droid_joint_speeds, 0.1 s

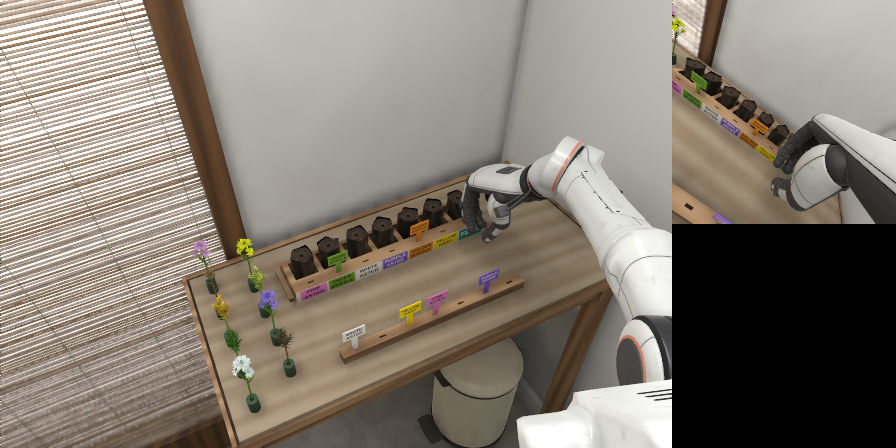R joints 25 -3 109 19 49 -62, 594 -134 131, 7 2 -100, 99 13 7, 15, tips 21 49 176, 34 85 178, 9 85 178, -14 57 94, -31 56 84. Torso joints 341. Base. Camera -79 356 918, 70 -19 -68, -33 -94 -8

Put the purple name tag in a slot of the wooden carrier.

[-0.01, -0.52, 0.52, -0.14, -0.03, 0.22, 0.89, 0.000, 0.000, 0.000, 0.000, 0.000, 0.000, 0.000, 0.000, 0.000, 0.000, 0.000, 0.000, 0.000, 0.000, 0.000, 0.000, 0.000, 0.000, 0.00]
